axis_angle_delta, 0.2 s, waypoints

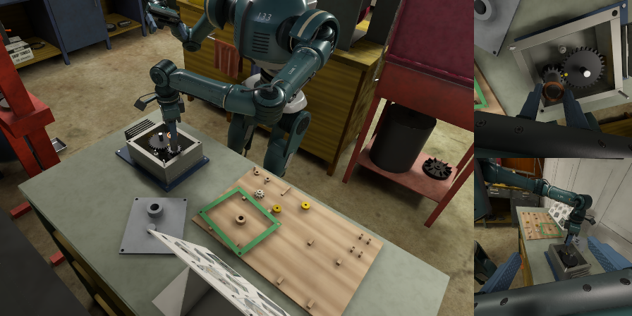R 307 -213 347, 26 93 -25, 90 -14 41, 110. L 489 52 151, 0 0 -100, -35 -94 0, 35. Base. Camera 869 782 800, -49 -54 -69, -76 65 3

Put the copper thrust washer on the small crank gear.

left position: 0.0 0.0 -1.2; rotation: -0.07 -0.99 0.08 0.1; gripper: 3.1
